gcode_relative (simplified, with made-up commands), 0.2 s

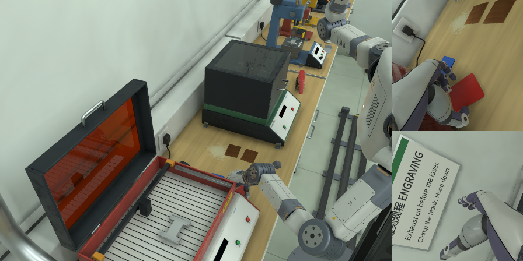R 432 -400 814, 90 41 16, 44 -87 -20, 96, tips 15 -12 123, 21 106 124, 4 106 125, -13 107 122, -28 104 102. L 497 29 21, 4 4 -100, -74 67 0, 41, tips 16 -9 116, 15 -84 117, 6 -44 74, -10 -40 66, -21 -39 59. Base. Camera 453 956 1078, 18 -75 -63, -97 -23 0

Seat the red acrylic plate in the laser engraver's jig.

T2 G91 G1 X-0.8 Y-1.5 Z-2.8 A0.0 B0.0 C0.0 S40.8
